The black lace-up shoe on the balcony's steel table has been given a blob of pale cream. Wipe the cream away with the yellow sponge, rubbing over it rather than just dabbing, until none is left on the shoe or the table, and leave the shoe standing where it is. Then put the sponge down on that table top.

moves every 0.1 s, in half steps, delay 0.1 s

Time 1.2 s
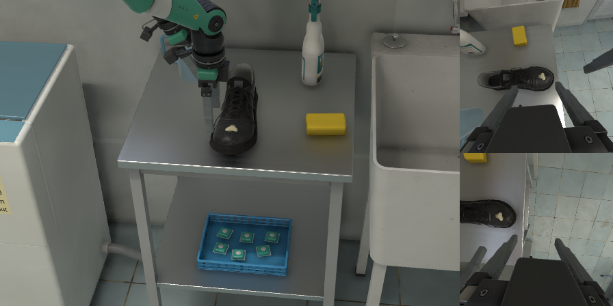C539 R484750593500600500487500401080e448646569 L482750634548588494487500401080e403660644

hold
B504500500
B513500500
B527499500
B541499501
B553498501
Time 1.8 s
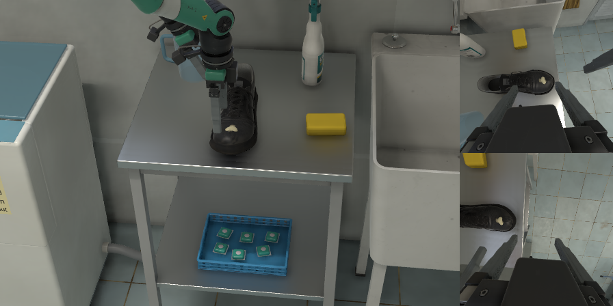C539 R492751591500600500487500401080e456646567 L490750632548588494487500401080e412660643

B561498501
B567498501
B569498501
B568498501
B564498500
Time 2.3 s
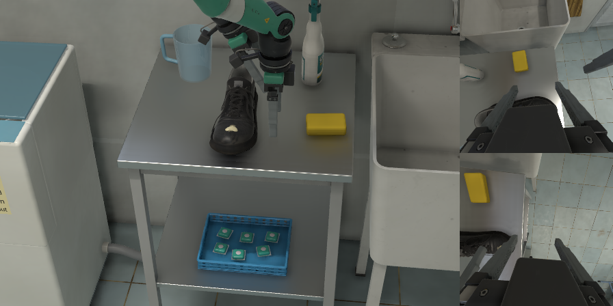C539 R525750587500600500487500401080e488646562 L523750627548588494487500401080e443660637

B557498500
B547499501
B534499501
B520500501
hold
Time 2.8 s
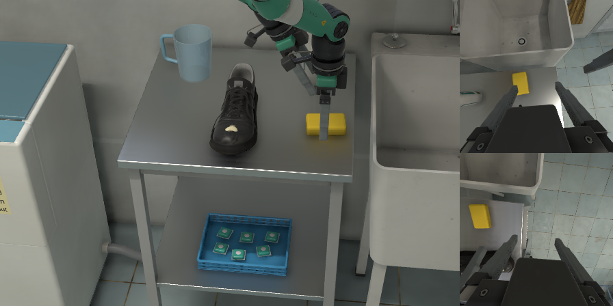C539 R546750583500600500487500401080e510646559 L544750624548588494487500401080e465660634

hold
hold
hold
hold
L509502524500496502500
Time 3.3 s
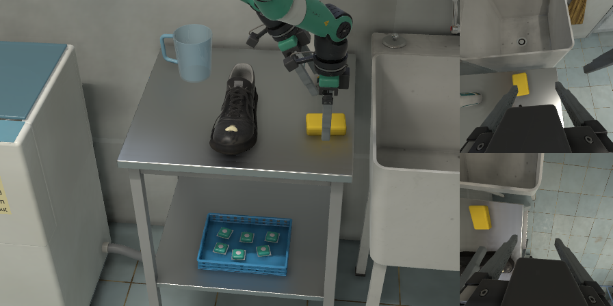C539 R545751583500600500487500401080e510646559 L544750624548588494487500401080e464660634

L520504551499492504500
L529506574501488506500
L533506583501488506500
L532506581501488506500
L527506573501490504500
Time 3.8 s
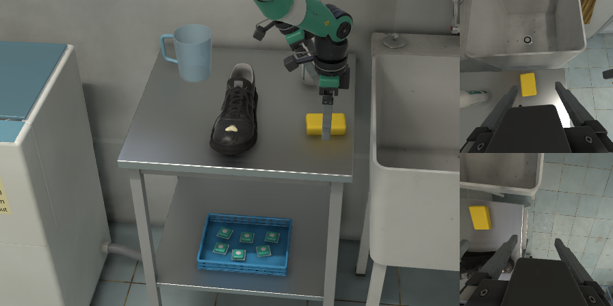C539 R546751583500600500487500401080e510646559 L548751636545589496493499400080e470662629

L517504553
L508502530502496502500
hold
L501500504
hold
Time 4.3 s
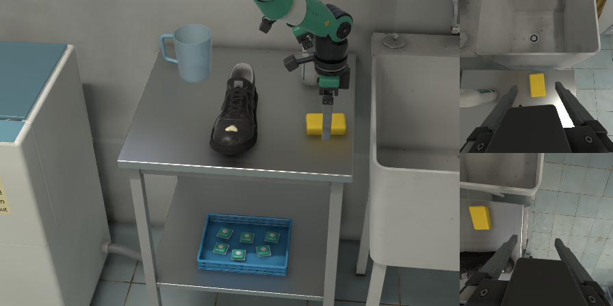C539 R546751583500600500487500401080e510646559 L550751643544590498496500400080e474662629

hold
hold
R500508500e500508500 L500508500e500508500
R500522500e500522500 L500522500e500522500
R500540500e503536503 L500540500e500540500
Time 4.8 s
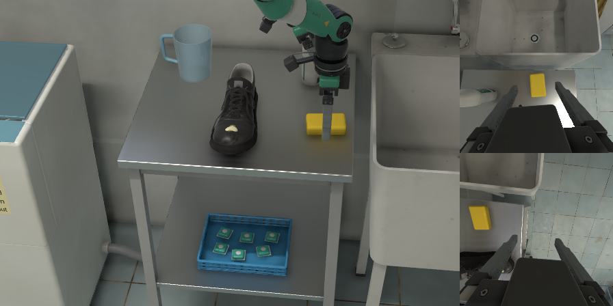C539 R546751583500600500487500401080e510647559 L550752643544590498497500400080e475663629

R500558500e521530515 L500558500e504552501
R500570500e521538515 L500570500e506560501
R502572500e516546512 L500570500e504562501
R502570500e505558503 L500568500e502564500
R502568502e500564500 L498568500e502564500
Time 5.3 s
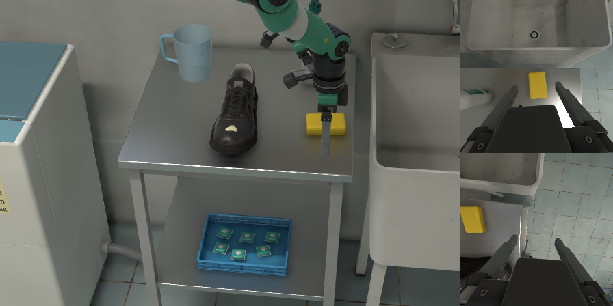C539 R545764583501600500487500401080e512655561 L550764643544590498497500400080e475674629

R502566502e500564500 L500566500e500564500
R502566502e500564500 L500566500e500564500
R502566500e500562500 L500562500e500562500
R502558500e493570494 L500554500e494562499
R502544500e479576485 L500542500e492552498
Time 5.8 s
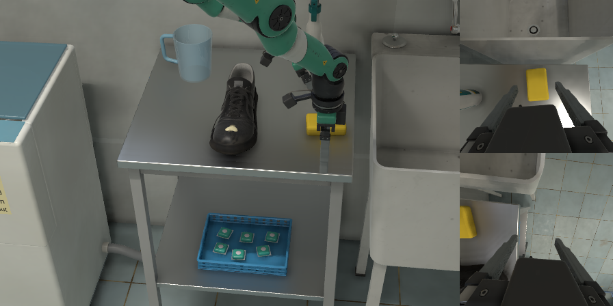C539 R545775583501600500487501401080e512665561 L550776643544590498497500400080e475684629

hold
hold
hold
hold
hold
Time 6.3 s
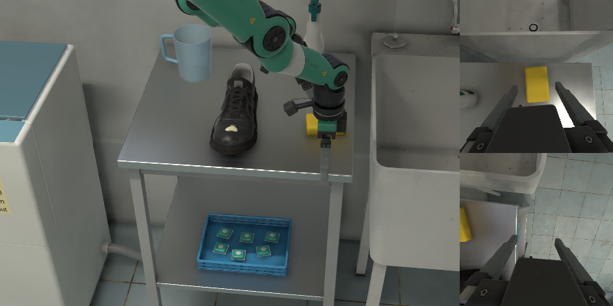C539 R546779583500600500487500401080e510675559 L550780643544590498497500400080e475691629

hold
L508524500502500502500
L518550500501500506500
L525568499502498509500
L527570500500498510500
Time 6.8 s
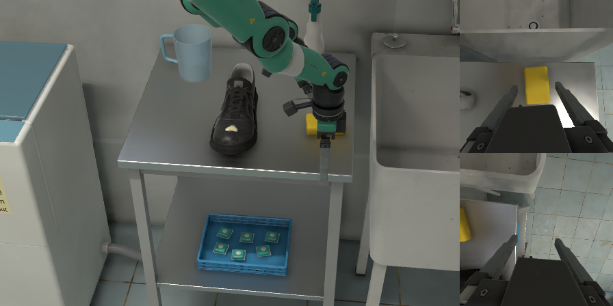C539 R546779583500600500487500401080e510675559 L553785643542591499497500400080e481691631

L521562498500498508500
L516550499501500506460
L512534501501500504500
hold
hold
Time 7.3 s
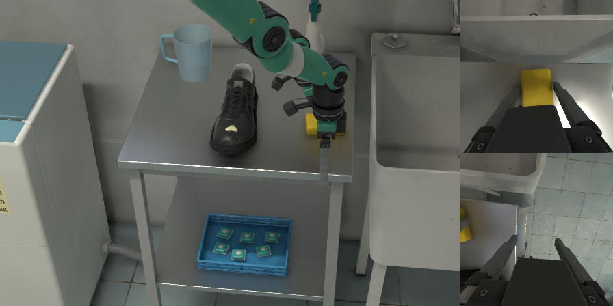C539 R546779583500600500487500401080e510675559 L556795643538592499497500400059e494690634

L500504500
L500502500500500500492
hold
L500502500500500500490
hold
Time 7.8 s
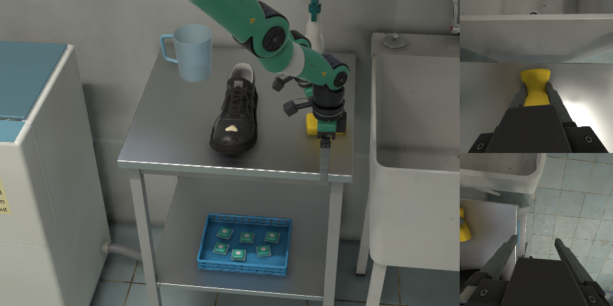C539 R546779583500600500487500401080e510675559 L556795643538592499497500400035e495690634

L500502500500500502506
hold
hold
L500502500500500500497
hold
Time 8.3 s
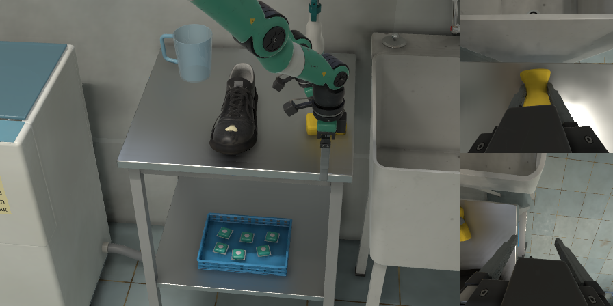C539 R546779583500600500487500401080e510675559 L556795643537593499497500400043e495690634

L498502500500500500496
L500500500500500500505
L500500500500500500507
L500500500500500500509
hold
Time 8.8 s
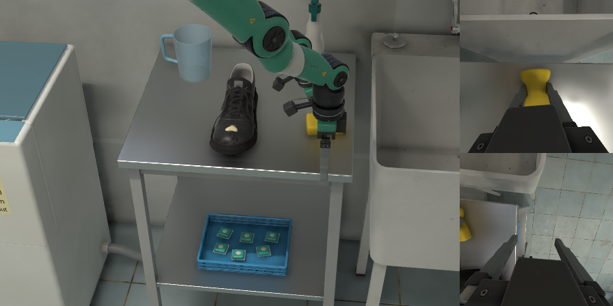C539 R546779583500600500487500401080e510675559 L556795643538593499497500400042e495690634

L500500500500500500506
hold
L500482502500492500500
L499456504500482498508
L491430514500470498500
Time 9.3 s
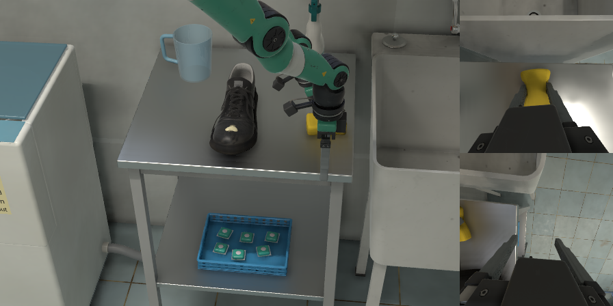C539 R546779583500600500487500401080e510675559 L556793643538593500500500400041e492691634

L480416524501462496500
L472420537501456496500
L466436542501454496500
L461452547501452496500
L458466550503454497500
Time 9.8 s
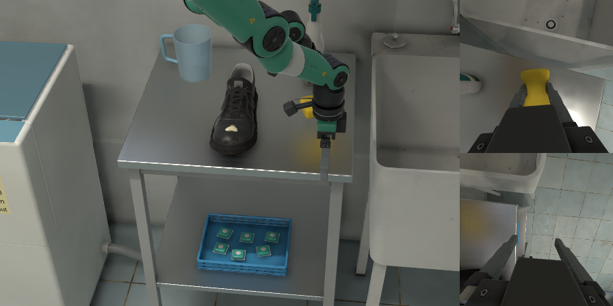C539 R546779583500600500487500401080e510675559 L551779649538592511527500404042e477691630

L454476553503456497500
L454482553503460497500
L456488550501466496500
L462490545500470498500
L472494533500478498500
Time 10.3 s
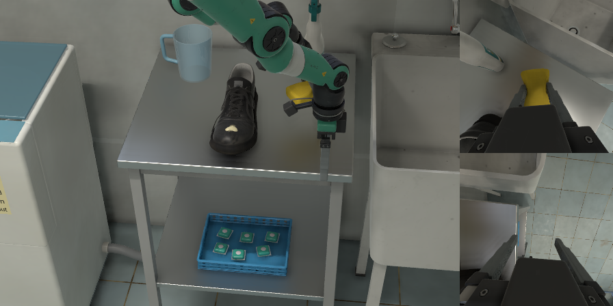C539 R546779583500600500487500401080e510675559 L543775658536591521551500414042e470690627

hold
L494498509502494500500
L498500502
hold
hold
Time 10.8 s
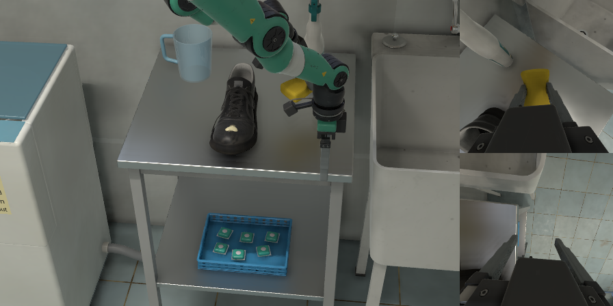C539 R546779583500600500487500401080e510675559 L541775661535591524556500417042e469690626

hold
L500500500 B501495506
B503486518
B506473533
B510462548
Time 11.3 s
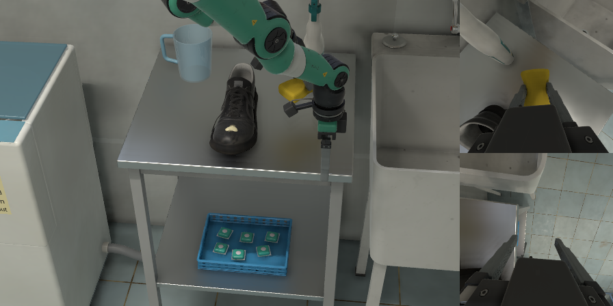C539 R546779582500600500492500400080e511675556 L538775659534591525559500419042e468690621

B513452561
B516444571
B517439577
B518437580
B518437580
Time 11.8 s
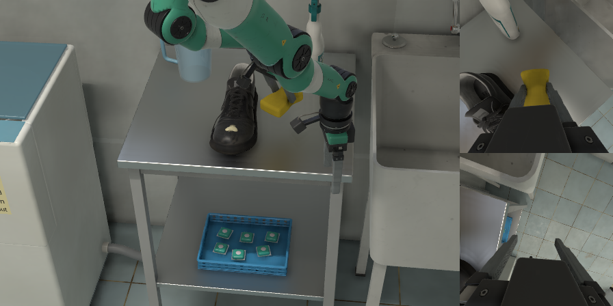C539 R550779570500600500516500401080e522675537 L523775643527591532577500436042e465690590

B517440576
B515446568
B512455558
B509465545
B506477530
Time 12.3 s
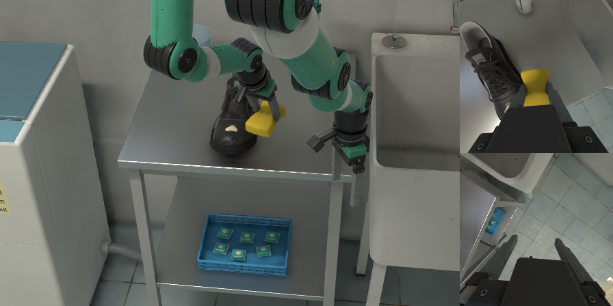C539 R556779561500600500537500407080e536675522 L514775626519591538589500454042e468690562

B503489514
hold
hold
hold
hold
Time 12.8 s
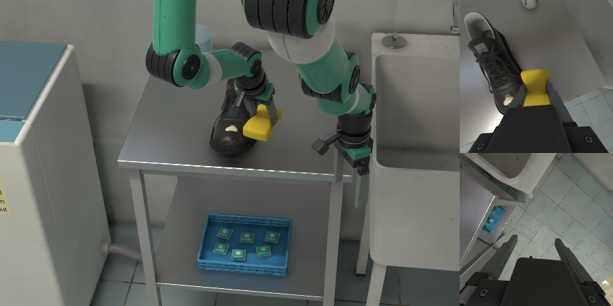C539 R556779560500600500539500408080e538675521 L513775625518591538590500457042e469690559

hold
L473500500500494500500
L447502501502488500500
L418502501502482498500
L407504502502480498500
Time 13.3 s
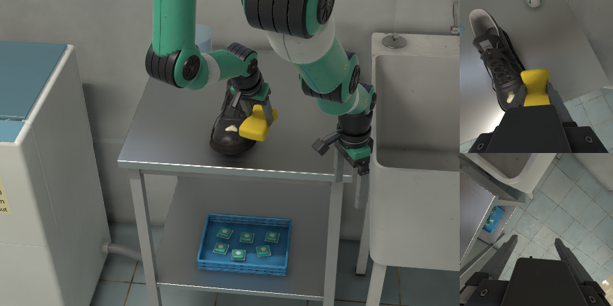C539 R556779560500600500539500408080e538675521 L507775624517591539592500461042e469689555

L413510506502480498500
L425518506500482500500
L447530507497488503500
L466536505495494503500
L482532496495498503500
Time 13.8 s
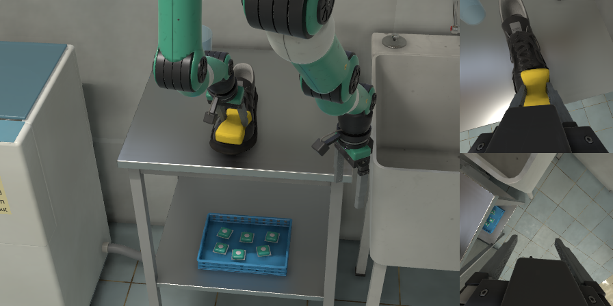C539 R556779560500600500539500408080e538675521 L494779625513591540595500470042e473689552

L489522485
L494510490
L498504502
L501504516
L503506523
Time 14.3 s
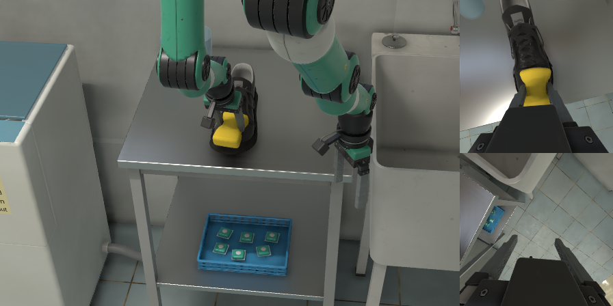C539 R557779560500600500539500408080e538675521 L493781625512591539595500470042e474689553

L502508511
L500508492
L495504474
L493500466
L494496480
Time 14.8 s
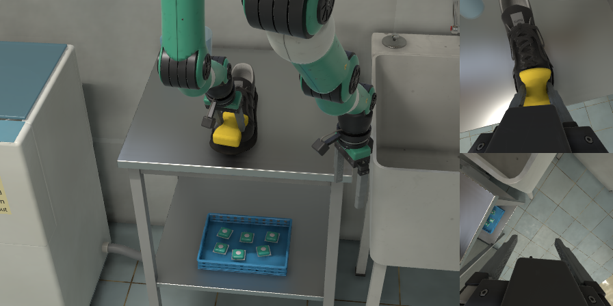C539 R557779560500600500539500408080e538675521 L493782625512591539596500470042e474689552

L496496501
L501498525
L501502535
L500506518
L497508493
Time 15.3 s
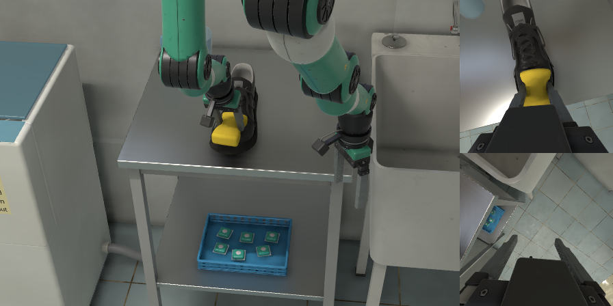C539 R556779560500600500539500408080e538675521 L493781626512591538595500470042e475689553

L494504472
L494500464
L496496481
L499496504
L504498528
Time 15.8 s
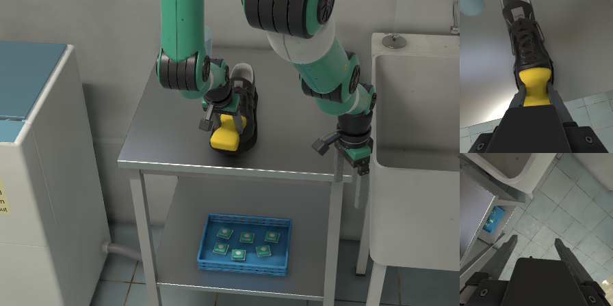C539 R556779560500600500539500408080e538675521 L492781623512591539595500470042e474688551

L506504536
L504506519
L501506494
L500502473
L499500465
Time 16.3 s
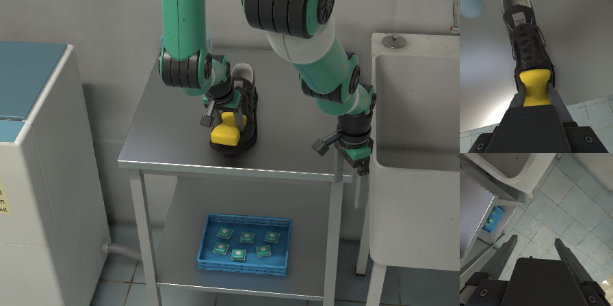C539 R556779560500600500539500408080e538675521 L492782625512591539596500470042e474689553

L500498480
L505496503
L507500526
L509504535
L506506518
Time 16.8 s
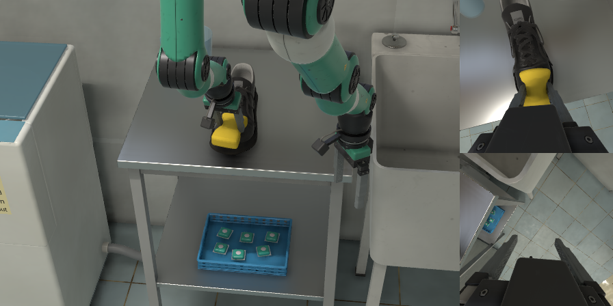C539 R556779560500600500539500408080e538675521 L493781625512591539596500470042e474689553

L503506495
L500504471
L500500463
L503498478
L505496503
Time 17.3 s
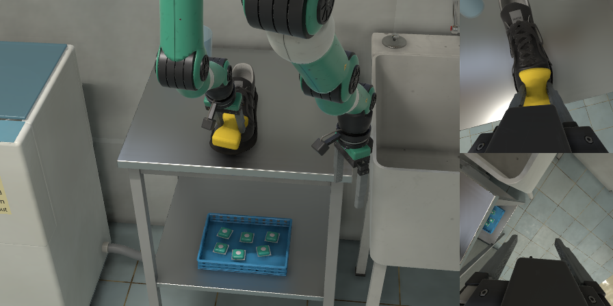C539 R556779560500600500539500408080e538675521 L493781623512591539596500470042e473689551

L507500526
L506504536
L504506519
L501506494
L496504472
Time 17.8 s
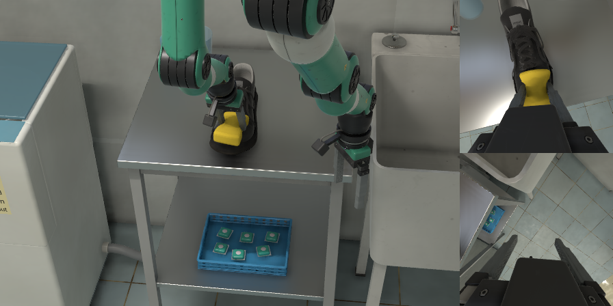C539 R556779560500600500539500408080e538675521 L494782626512592538596500470042e474689554

L496500464
L496498479
L500498502
L502500527
L503504535
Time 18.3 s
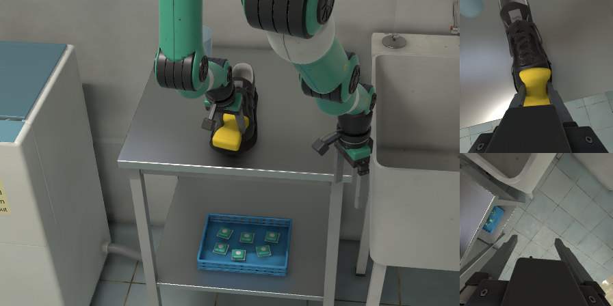C539 R556779560500600500539500408080e538675521 L493781624512591539595500470042e473689552

L500506520
L497504497
L499482487504500499500
L508460490507500497500
L538454496506506499500
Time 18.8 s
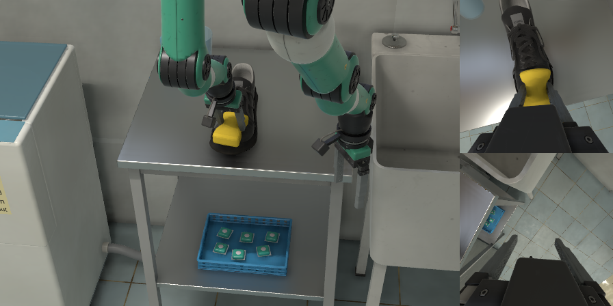C539 R556779560500600500539500408080e538675521 L493781625512591539596500470042e474689553

L569462503504512499500
L591478505502516500500
L597490505500518500500
L591496504498516500500
L577500502498514500500
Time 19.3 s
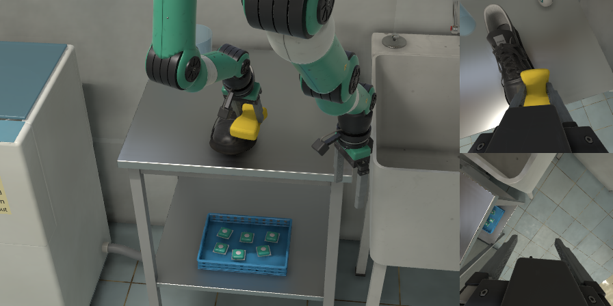C539 R556779560500600500539500408080e538675521 L508775626515590540593501462042e469689557

L555500502
hold
hold
hold
hold
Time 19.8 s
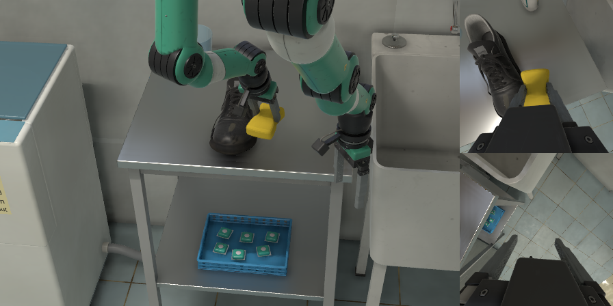C539 R556779560500600500539500408080e538675521 L515775626517590539591500459042e470690561

hold
hold
L500500502
hold
hold
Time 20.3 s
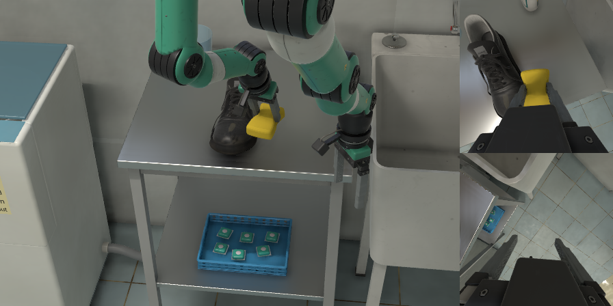C539 R556779560500600500539500408080e538675521 L515775626517590539591500459042e470690561

hold
hold
L526508504498506502500
L552518507496512501500
L579530513491520502500
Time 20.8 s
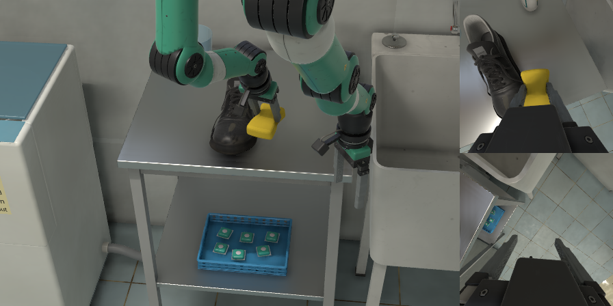C539 R556779560500600500539500408080e538675521 L517776627518591538590501457042e472690563

L589540513491522502500
L579552511491520502500
L562562507
L538566504
L518564502
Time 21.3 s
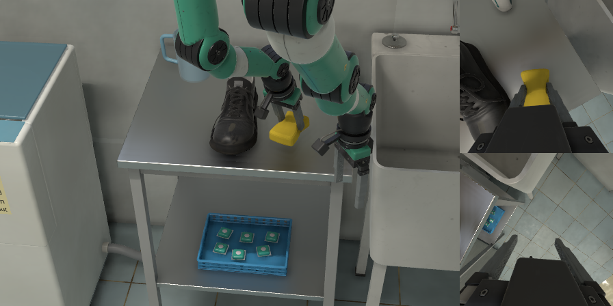C539 R556779560500600500539500408080e538675521 L531786629520593532585500447042e484691576

L508554502
L502544498500500502531
L500530500
L500518498
hold
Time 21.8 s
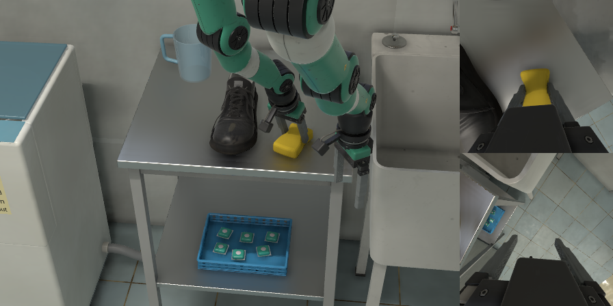C539 R556779560500600500539500408080e538675521 L532794629520593532585500447060e493688584

hold
hold
hold
hold
hold
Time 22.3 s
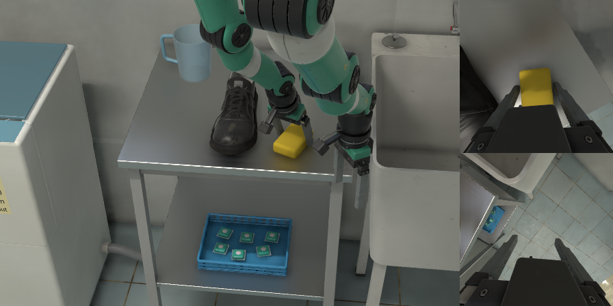C539 R556779560500600500539500408080e538675521 L532795629520593532585500447073e494688585

L493478492500500500508
L489456485
L483430474500502498500
L479412467503502495500
L477404464508502493500
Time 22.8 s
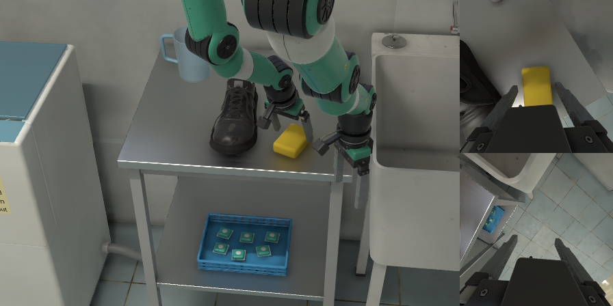C539 R556779560500600500539500408080e538675521 L531788627520593532585500447080e487690578

L475406464510500492500
L480426471510500494500
L487452483
hold
hold
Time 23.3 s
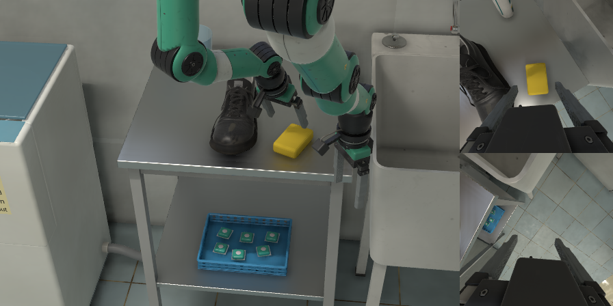C539 R556779560500600500539500408080e538675521 L527774621523590536584500446080e471691564

hold
L500500500
hold
hold
hold
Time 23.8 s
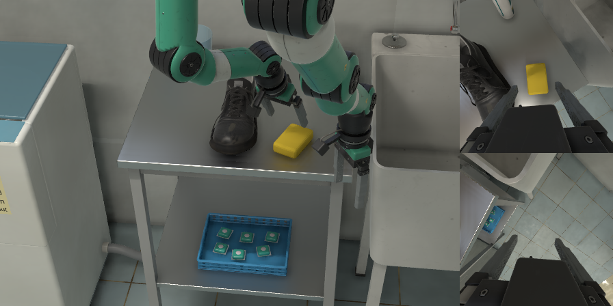C539 R556779560500600500539500408080e538675521 L527773621524590536584500446080e470690564

hold
hold
hold
hold
hold
